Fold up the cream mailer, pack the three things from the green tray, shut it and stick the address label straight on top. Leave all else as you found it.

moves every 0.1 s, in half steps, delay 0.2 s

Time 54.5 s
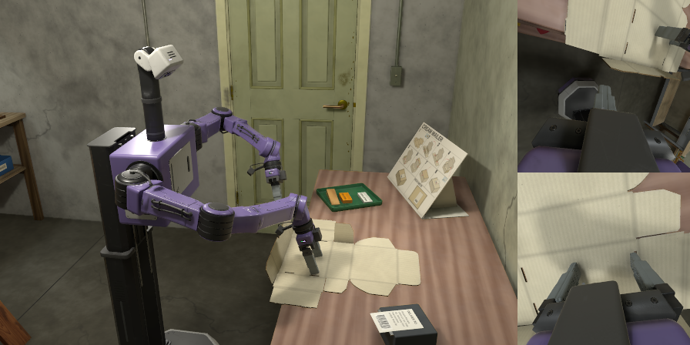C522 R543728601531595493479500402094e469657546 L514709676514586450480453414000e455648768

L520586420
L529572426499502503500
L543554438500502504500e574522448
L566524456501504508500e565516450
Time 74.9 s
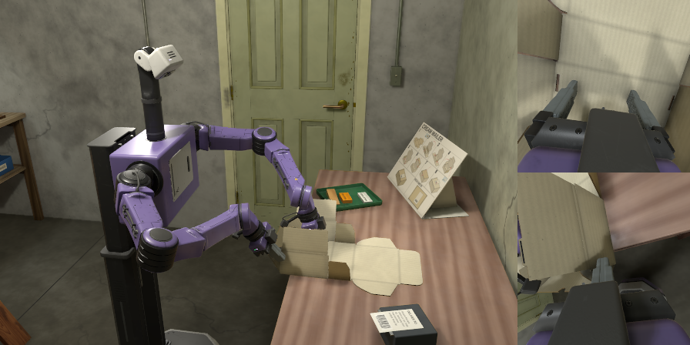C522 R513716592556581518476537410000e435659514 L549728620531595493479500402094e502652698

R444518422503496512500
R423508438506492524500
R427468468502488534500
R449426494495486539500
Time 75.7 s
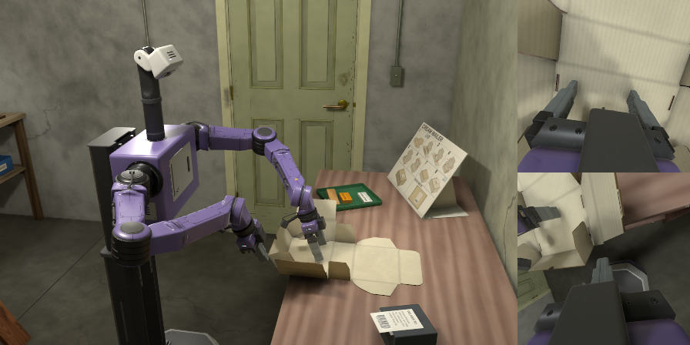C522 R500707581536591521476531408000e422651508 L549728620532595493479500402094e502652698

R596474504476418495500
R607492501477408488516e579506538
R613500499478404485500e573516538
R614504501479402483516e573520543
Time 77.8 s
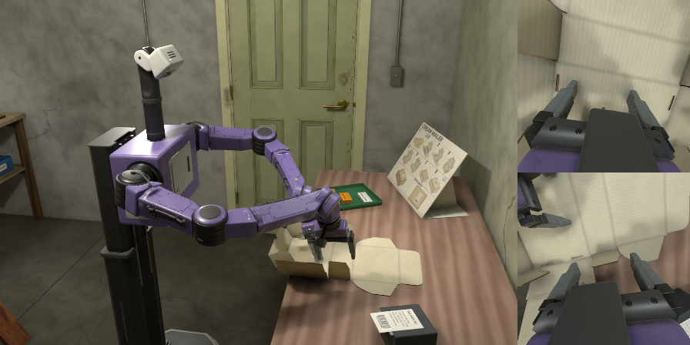C522 R556707580520596521596486475094e466657541 L549728620531595493479500402094e502652698

R496554500500494509500
R482534503497496508500
R470516506494498507500
R458492509491500510500e489494479
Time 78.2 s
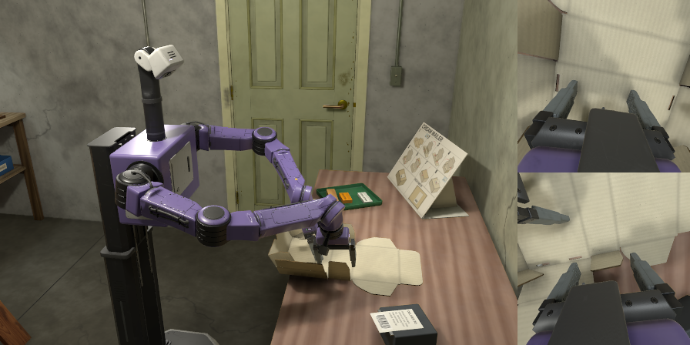C522 R556715580515596522597490477094e467659544 L549728620531595493479500402094e502652698

R450476511488502518500e494484485
R443470518489500529500e505478502
R439472520491500539500e517476519
R438478523491498545500
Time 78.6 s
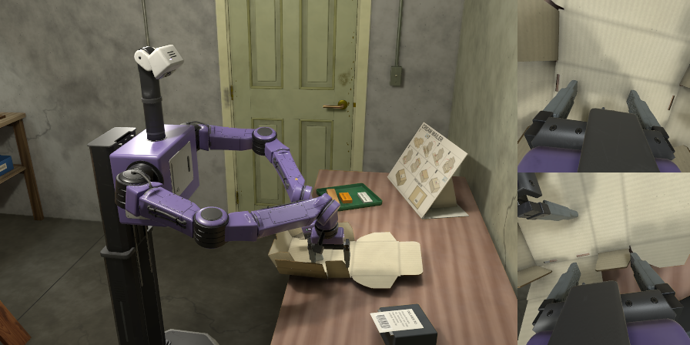C522 R550714581512598519597493477094e466658541 L549728620531595493479500402094e502652698

R436486523492498547500
R434500524490496537500
R435514522487494525500
R439526515487488514500
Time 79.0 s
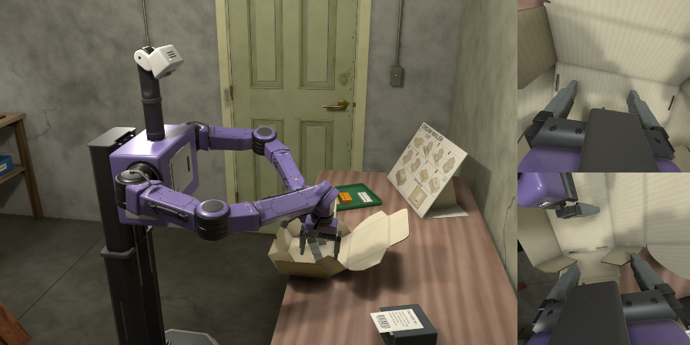C522 R541707584494599513597509477094e468654543 L549728620531595493478500402094e502652698

R448534510491484508500
R465536504493486503500
R482536503497490499500e489520485
R496536500498496496500e491522489
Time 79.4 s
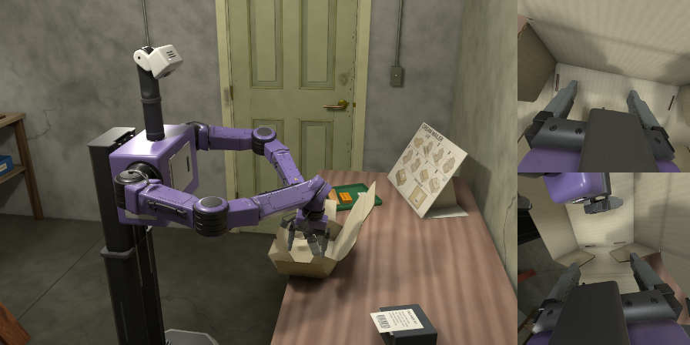C522 R531707586487599505597514480093e467651541 L549728620532595493478500402094e502652698

R501536502498498494500
R507534501498500496500
R511534506497504499494
R513536510500506500500
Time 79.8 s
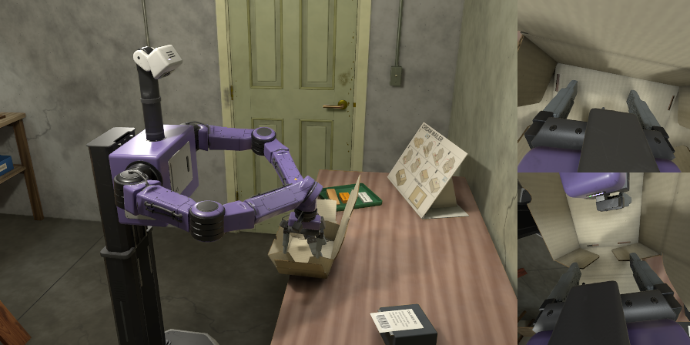C522 R529709587493600502598508483092e465653538 L549728620532594493478500402094e502652698

R514534513500506500495
R516538513499506498500
R516536513498508494497
R518538512499510492500
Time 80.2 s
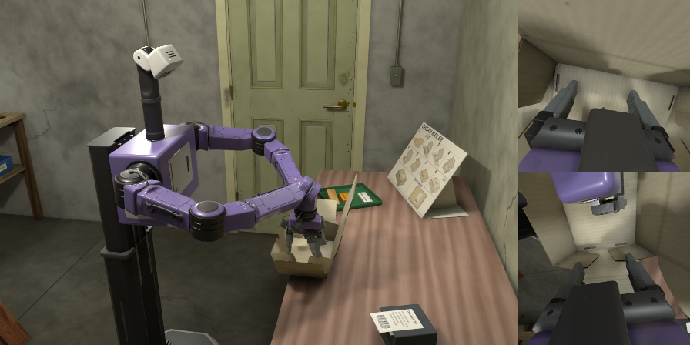C522 R530709588496600501598504481077e465653539 L549728620532594493478500402094e502652698

R516538511499508492497
R512538508500506496500
hold
hold
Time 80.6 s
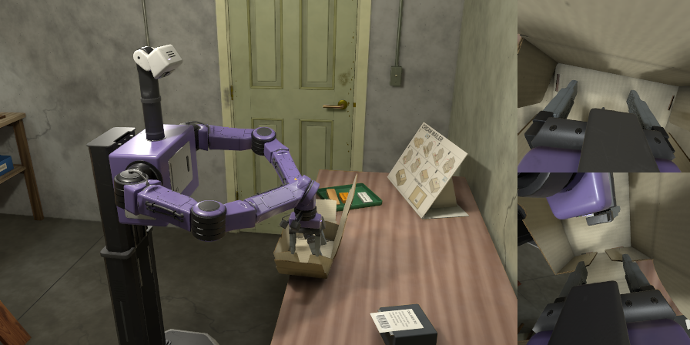C522 R533710590502600500597498476067e466653539 L549728620532594493478500402094e502652698

hold
hold
L499488503e501494508
L501444506e503470516
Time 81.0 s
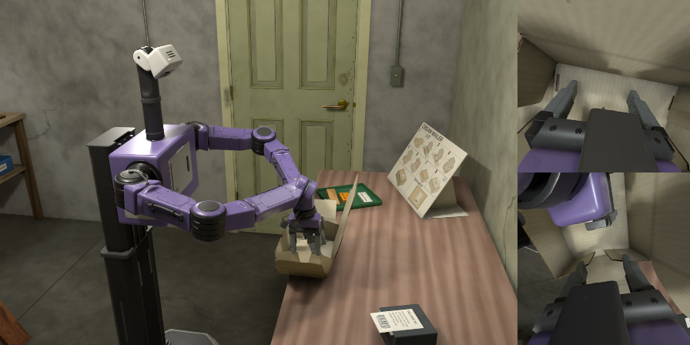C522 R533710591504600500597496475067e466653539 L549728620532594493478500402094e502652698

Re502510504 L501402517500502500500e501448539
L506370528498502494470e499432553
L504372544496502491500e493432570
L509380557493500490460e486438584
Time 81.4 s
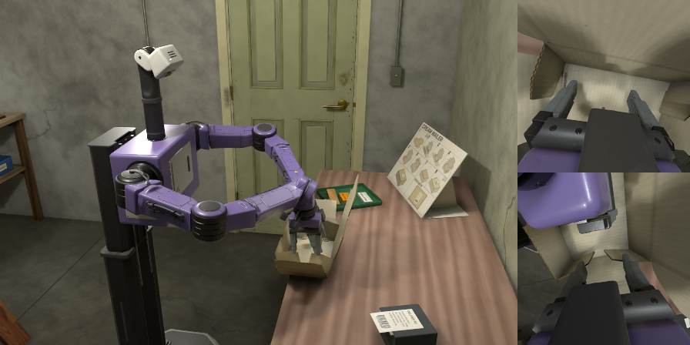C522 R533710591505600500597495475067e466653539 L548719622532595492477500403094e502649700

L520404581489500490464e479462607
Re500518504 L531428602480498489464e467486630
L542452621476498489500e452504647
L548466632469498489490e439518651
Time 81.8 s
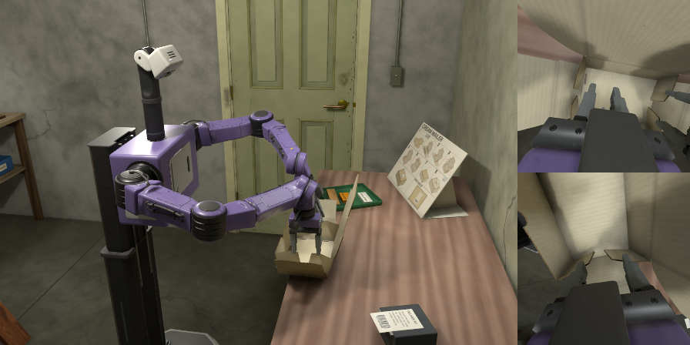C522 R533710591505600500597495475067e466653539 L549700631537592488477497403019e501639713

L548476636468498492500e429526642
L546484637467498495494e421532630
L544498636469498498500
L540508629468498503500
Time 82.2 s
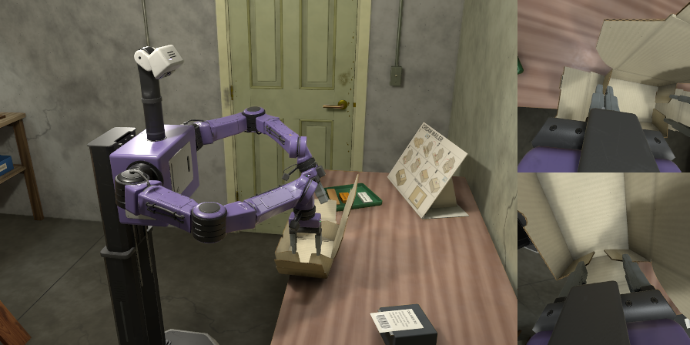C522 R533710591505600500597495475067e466654539 L555694652543587474477482404000e492641736

L534530608470500506500
L527552578473500507500
L517578539475500507500
L508594503478500505500
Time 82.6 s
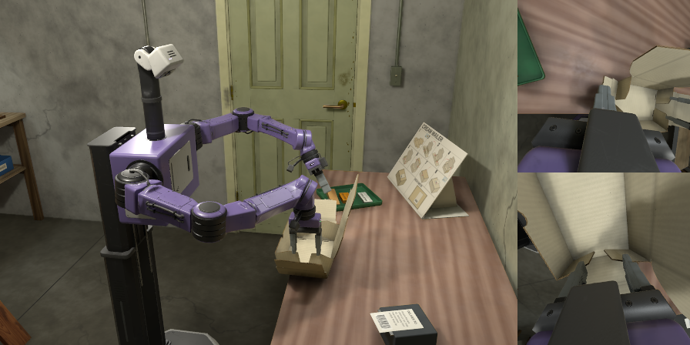C522 R533710591505600500597495475067e465654539 L560695672542581459478466409000e480645752

L499580472
L494550446496500502500e517516484
L490510426504500500500e529508472
L486484412510500498500
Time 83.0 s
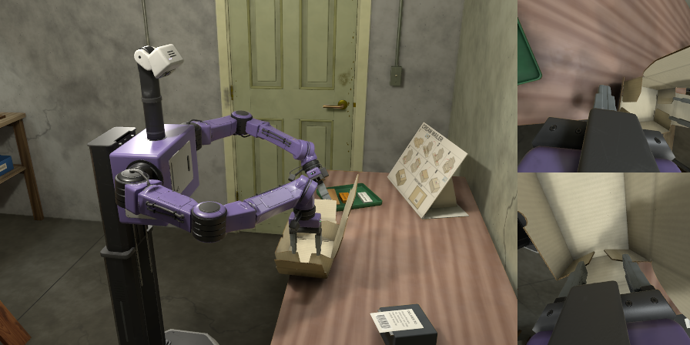C522 R533710591505600500597495475067e465654539 L561707673540577450479455413000e477650755

L484470407516500497500
R500534491 L481472401520500496500
R500538491500502504500 L485472404528500494500
R500546491498502501482 L487476414532498493500
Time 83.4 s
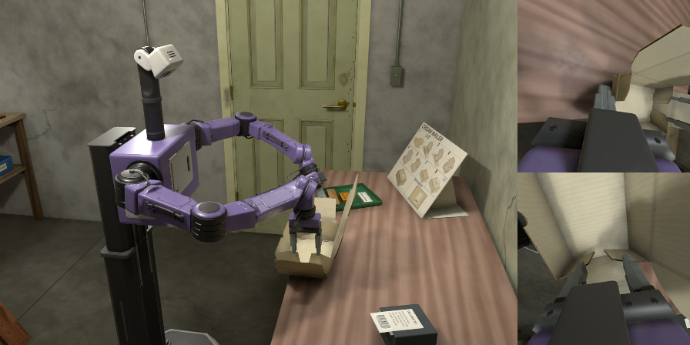C522 R533711591505600500597495475067e466654539 L558705661541579455478460411000e482650750

R499552492497504499500 L493484438525498493500
R499552492497504499500
R500548491498504501500
hold
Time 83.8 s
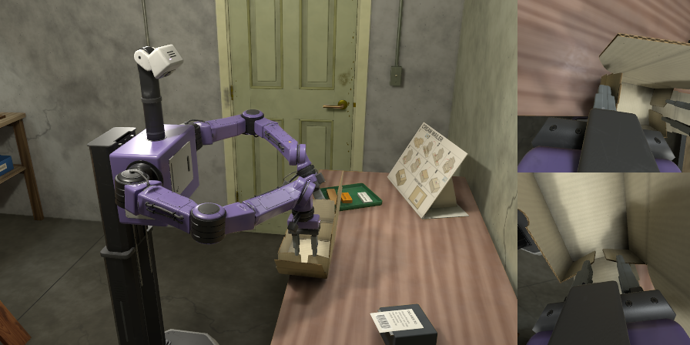C522 R533712591508600499596493475046e465655538 L555701648544583467478474406000e490645740

hold
hold
hold
hold
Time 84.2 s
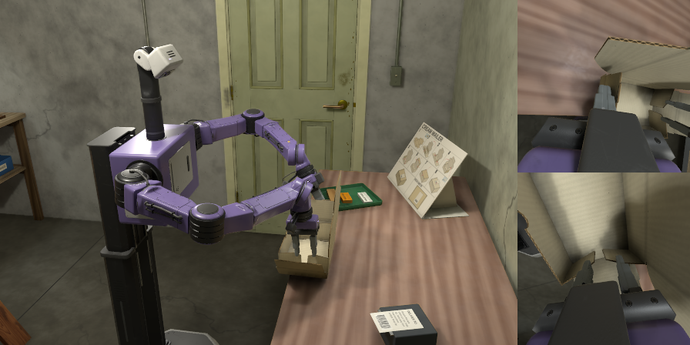C522 R533712592510600499596490473044e465655538 L554700648545583468478476406000e491644738

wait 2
L508506492
L509508492
hold
L510508493501500502500
L508506494
hold
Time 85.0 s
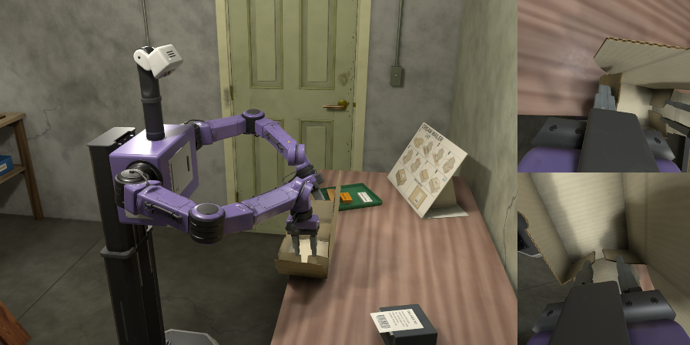C522 R533712592510600499596490473044e465655538 L554700647545583468478476406000e492644738

hold
L506516480491502504540
L503528466477502508540e500528504
L502548460457502512540e489552516
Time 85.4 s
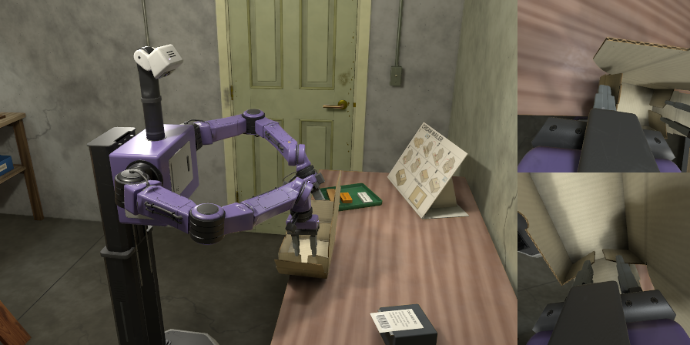C522 R533712592510600499596490473044e465655538 L555700647544584468478476406000e492644737

L500562459447500514511
L500570461465500509500
L499570463496500502492
L501572473536500493500
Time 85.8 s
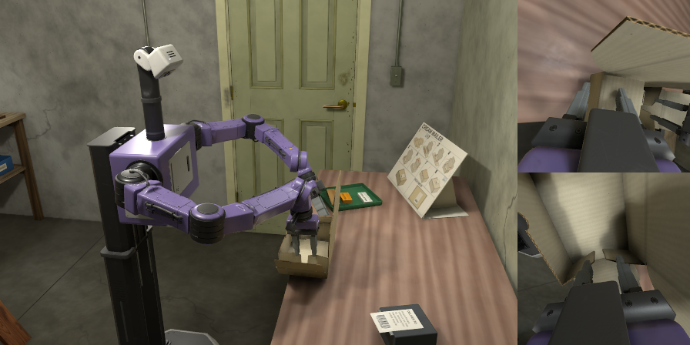C522 R533712592510600499596490473045e465655538 L554707642540577451479455413050e491650739

L504576485562500488500
L506576493575500483500e546494404
L508576499577500482500
L509558500571500482500
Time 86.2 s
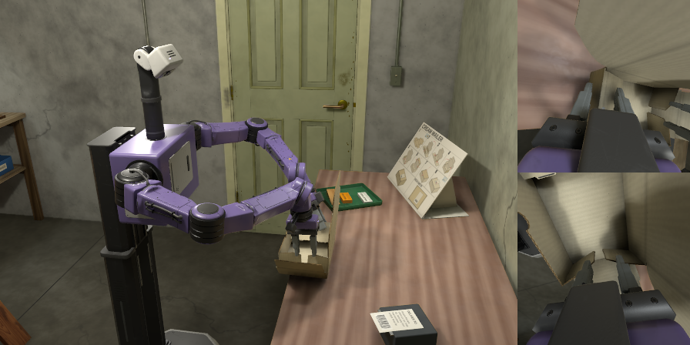C522 R533713592510600499596490473044e465655538 L553716639542582462478469408042e494652733

L511534504559500485496
L511512510542500491500
L512504517526500495480
L512504517
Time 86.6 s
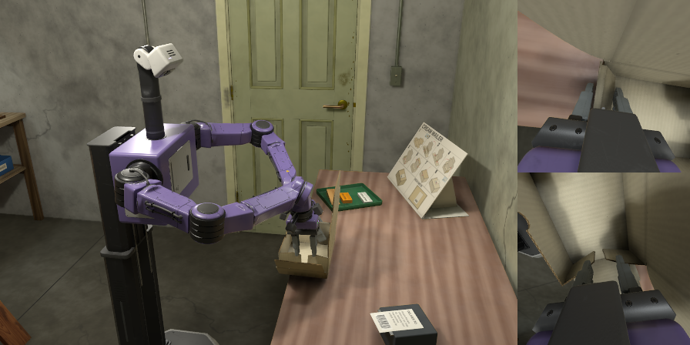C522 R533713592510600499596490473044e465655538 L553724639550586493476506403039e500651719

L512510519508498499490
L513514516508498499490
L513514514509498500490
L510508509501498502490
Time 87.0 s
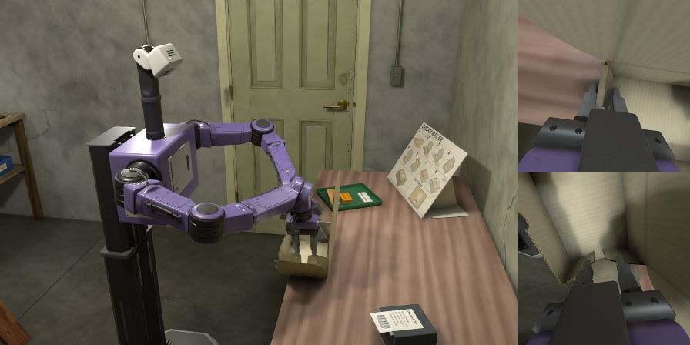C522 R533713592510600499596490473044e464655538 L553724641551586496476510403028e500650717

L509508507493500503490
L510506502485500506490
L508504499483500505492e491510530
L509504500487500506492
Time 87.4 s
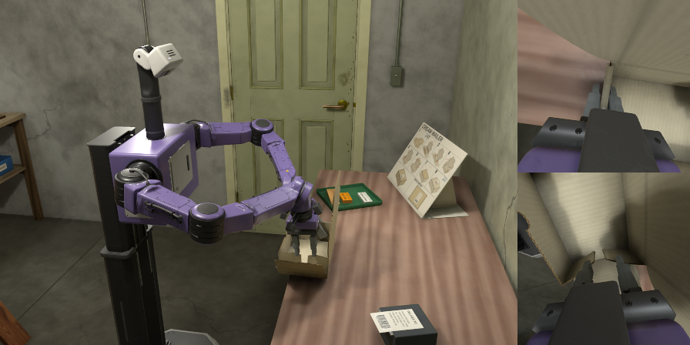C522 R533713592510600499596490473044e465655538 L554724642551586494476508403016e500650718

L510504502493500503493
L511502504498500501493
L511502504501500502493
hold
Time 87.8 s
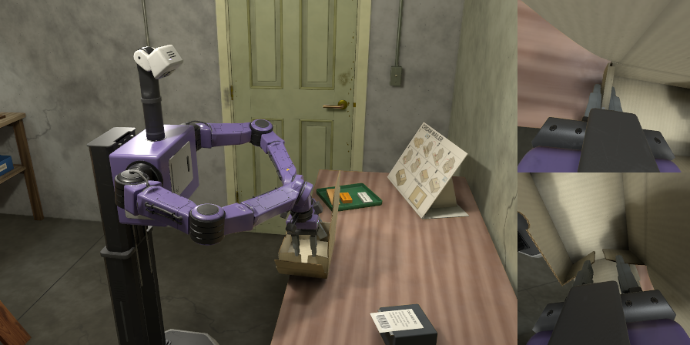C522 R533713592510600499596491473044e465655538 L553724641549586488476500403013e499651722

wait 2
L510516502498500501506
L509528500
L508536499
L509544500501500502500
L509548500501500502506
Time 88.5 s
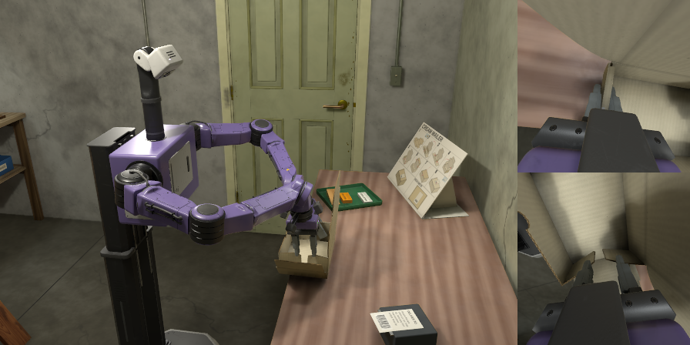C522 R533713592510600499596490473044e465655538 L554724641549586488477500403014e499651721

L509548500
L509546500
hold
hold
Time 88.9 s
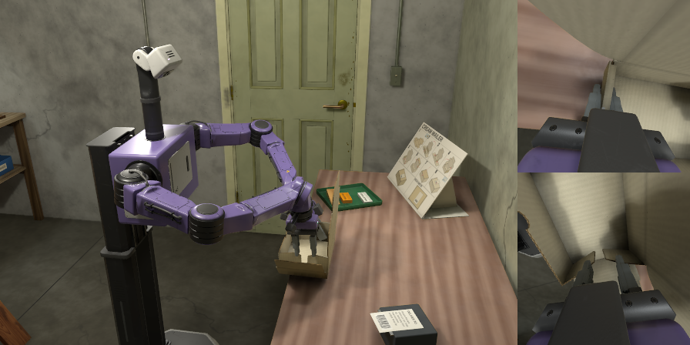C522 R533713592510600499596490473044e465655538 L553726641548587489477500403015e499652721

hold
hold
hold
hold
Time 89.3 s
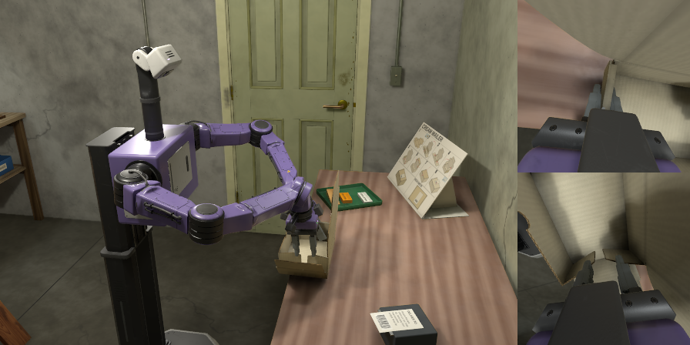C522 R533713592510599499596490473043e465655538 L553726641547588489477500403014e499652720

hold
hold
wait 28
R503500486500504509500 L509530496500502496490
R504462483501510506497e496474491 L508522494
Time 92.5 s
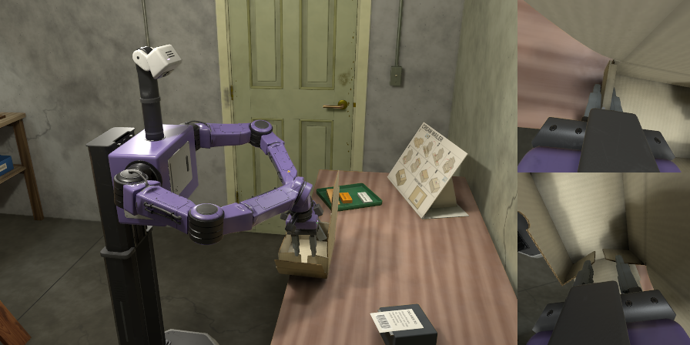C522 R533713592510600499596490473043e465655538 L553726641547588489477500403014e499652720

R505448476509530500497e485472476 L508520494
R509446474518552490492e473478462
R509458470524570485500e461484451
R511470465527580482489e455488447
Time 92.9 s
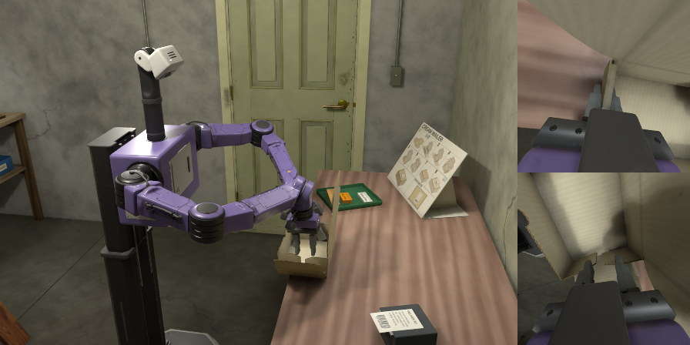C522 R533709590508600500595492468041e464653537 L553726641547588489476501403014e499651721

R513476460529582481500e451494447
R513476460531584480492e450494450 Le498518501
R513478460531584480500e449494452
R513478460531584480493e451498458
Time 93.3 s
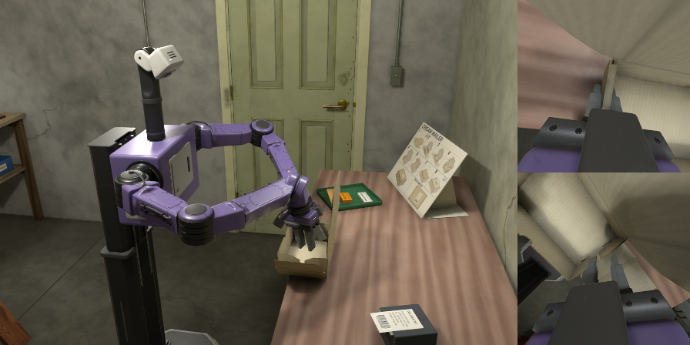C522 R533702585519598507574491433027e458651529 L553726641547588489476501403014e499651721

R512476458529584481500
R514476457529584481495
R513476455529584481500
R512478453531582480495e460496474
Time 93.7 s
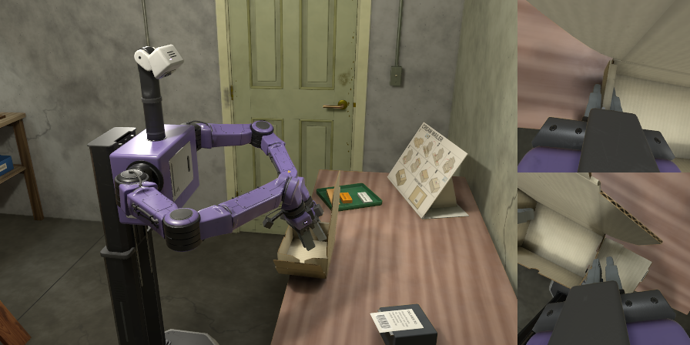C522 R535698579534593511535498406012e450650522 L553726641547588489476501403014e499652721

R505482441531572482500e446500467
R498488425535558485500e431508462
R488496401538536488500e403512453
R481506386541520489500
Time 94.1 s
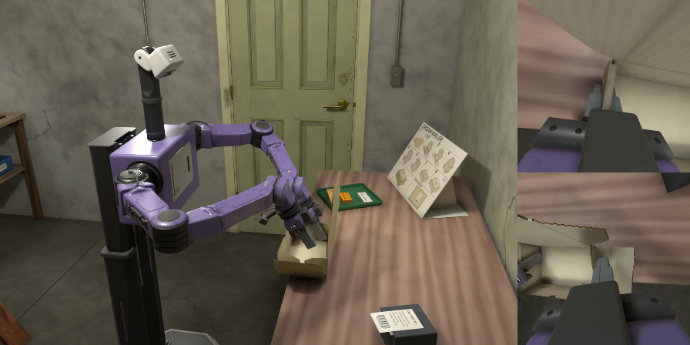C522 R536693572548587507492512401000e443649517 L553726641547588489476501403014e499652721

R483536405537508490500
R492566440534502492500
R503592481526500495500
R509600511520500496500 L509520496498498494500
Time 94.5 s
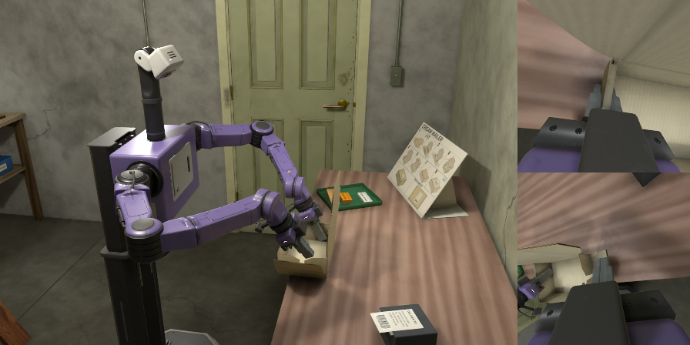C522 R533693556556582516478533408000e428650510 L553726641547588489476501403014e499653721

R516566543508500499500
R520526567498500501500e544516516
R527488588488500503500e562506521
R529474597483500505500e576502530
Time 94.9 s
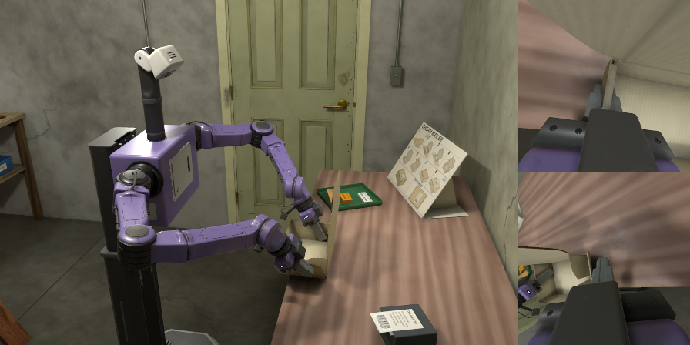C522 R533706556558577526479545413000e425654509 L553726641547588489476501403014e499653721

R532470599476500506500
R529474597473500507537
R526490585480500504500
R522508571498500501540
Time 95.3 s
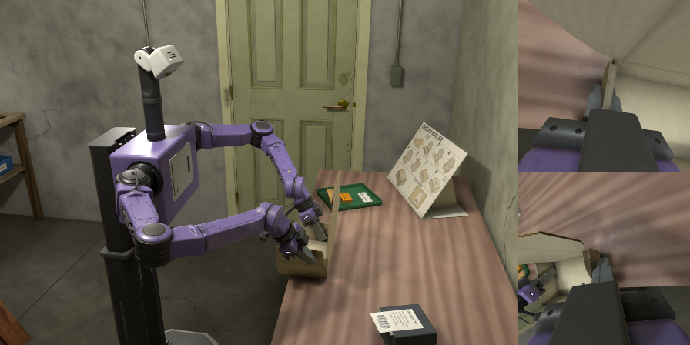C522 R536703570556580520478538410000e436655514 L553726641547588489476500403014e499653721

R518536551527500493530
R515554539547500488505e474548491
R512566534537500490500e484550498
R511570530508500499482e511540515
